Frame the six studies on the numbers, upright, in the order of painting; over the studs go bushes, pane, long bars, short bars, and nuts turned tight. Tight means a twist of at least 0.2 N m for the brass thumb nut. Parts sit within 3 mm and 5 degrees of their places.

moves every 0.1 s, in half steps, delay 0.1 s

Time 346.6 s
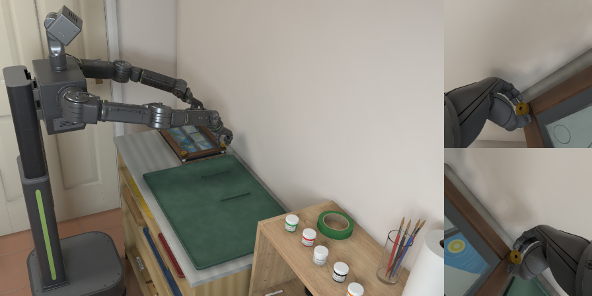C531 R516772713500600500580500561026t511520603i520559605m504559605r492534552l482533547e449704646 L480772782501600500421500439026t516480604i520442605m505441605r492467552l482466547e387709766

R495498496500500500500t501498501i500501500m501501500r500500502l501499502 Lt499501500i499500500r500500501l500500501
R494498498500502500500t502502501i500496500m501496500r500500504l501499503 L496498499500502500500t497496501i500503501m500504501r499500504l500501503
R494498498500506500500 L496500499500506500500l500501503
R496496499500510500500t501504500 L496500499499510502500t498496500i501503500m500504500
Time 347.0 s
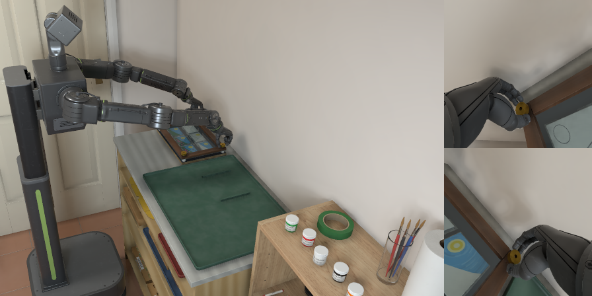C531 R516772712500600500580500560025t512520604i520557605m505557605r492534554l482532549e449704646 L480771781501600500420500440024t514479605i519443605m505443605r492467554l482467549e387709766

R496496499500514500500t500504500i500498500m500498500 L494498498500514500500t499496498i500501499m500501499
R494498498500530500500t500506499i499498499m500498499 L494498498500530500500t501485495i499505498m500505497r500499498l500499499
R494498498500554500500t501516496i499493498m500493498r500500498l500501498 L494498498500554500500t502476491i498510496m499510495r500500497l501500498
R494498498500560500500t503524491i498488496m499489495l500500498 L494496498500560500500t503469487i498515495m499515494l501500498
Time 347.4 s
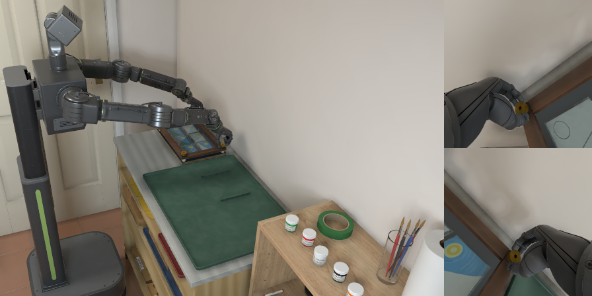C531 R516772712500600500588500548019t512523604i520555605m505555605r492534555l482533550e448703647 L480772781500600500412500452018t514476604i519445605m505445604r491466554l482467549e386709767

R494496498501546498500r500500497l501500498 L496496500501544498500t502470487i498515495m499515494r500500498l501500498
Rt504524490i498487495m499487494l501500498 L496496499501524498500t501470486i498516494m500516493r500500498l501500498
Rt504522491i498488496m500489495r500500498 Lt499473488i499515495m500514494r500500498
Rt504520493i498489497m500490496r500500498l500500498 L496496499i499514495m500513494r500500498l500500498
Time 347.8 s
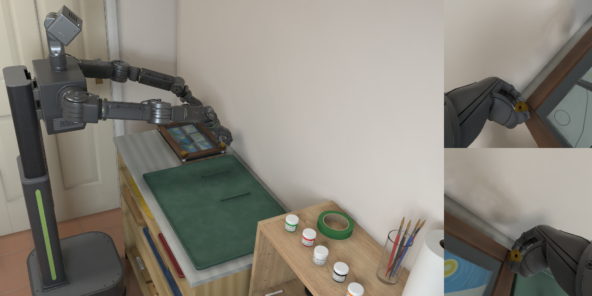C531 R516772712500600500595500530017t512525604i520554605m504555604r492534552l483533547e448702649 L480772781500600500405500470016t516475604i519446605m505446604r492467551l483467546e384710769

Rt503519493r500500498l500500498 Lt497480492i499510497m500509496r500500498
Rt503518494i498490497r500500498 Lt496486496i499506499m500506498r500500498l500500498
R496496499500498500500t502513496i499493498m500493498 L496496499500496500500t496490497i499504499m500504499
R496496499500484500500t501505499i500497499m500498499r500500501 L496498499500484500500t499496499i500502499m500502499r500500501l501500500
